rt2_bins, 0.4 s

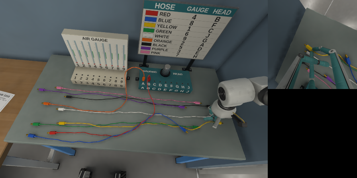R 487 -619 67, 0 -34 -94, 1 94 -34, 33, tips 0 53 154, 7 2 200, -8 1 199. Base. Camera 236 -191 692, 54 -1 -84, 7 -100 6

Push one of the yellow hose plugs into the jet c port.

0 168 185 162 209 126 74 210 128 128 128 128 128 128 128 128 128 128 128 128
